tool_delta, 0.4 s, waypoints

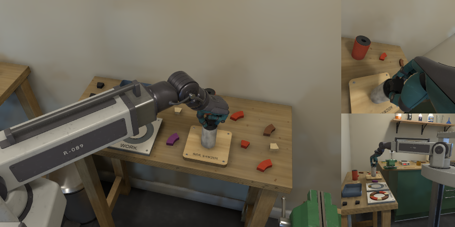R 113 748 695, 0 100 0, 90 0 43, 25, tips 14 25 122, 26 66 123, 6 64 123, -8 28 66, -17 31 57. Base. Camera 883, -2 71 70, 100 2 0

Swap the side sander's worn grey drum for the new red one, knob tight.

R501499499500500413485t503515496i497489498m500492497r500500498l500500500 B500500500
